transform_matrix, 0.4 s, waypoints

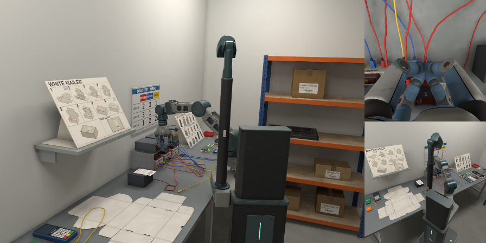R 463 476 157, -3 -6 -100, -38 92 -5, 0, tips 0 -8 157, 9 0 157, 0 8 158, -9 0 158. Base. Camera -1463 371 731, 98 -1 -20, 0 -100 3
matrix: -0.925 -0.378 -0.028 0.463 -0.375 0.925 -0.065 0.476 0.051 -0.050 -0.997 0.157; gripper: 0.000; thumb: 0.000 -0.008 0.157; index: 0.009 0.000 0.157; middle: 0.000 0.008 0.158; ring: -0.009 0.000 0.158
base: 0.000 0.000 0.000

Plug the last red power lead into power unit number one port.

matrix: -0.926 -0.378 -0.027 0.465 -0.375 0.925 -0.064 0.480 0.049 -0.049 -0.998 0.158; thumb: 0.000 0.028 0.127; index: -0.040 0.000 0.106; middle: 0.000 -0.042 0.104; ring: 0.042 0.000 0.105
